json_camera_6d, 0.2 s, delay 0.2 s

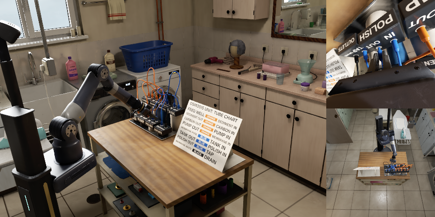R -51 62 2057, 74 52 44, -29 -34 89, 13. Base. Camera 935, -6 -92 -37
{"arm": {"position": [-0.051, 0.062, 2.057], "rotation": [-0.611, 0.785, 0.101, -0.292, -0.342, 0.893], "gripper": 0.013}, "base": [0.000, 0.000, 0.000]}

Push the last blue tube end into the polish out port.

{"arm": {"position": [-0.050, 0.078, 2.062], "rotation": [-0.613, 0.784, 0.098, -0.291, -0.339, 0.895], "gripper": 0.000}, "base": [0.000, 0.000, 0.000]}
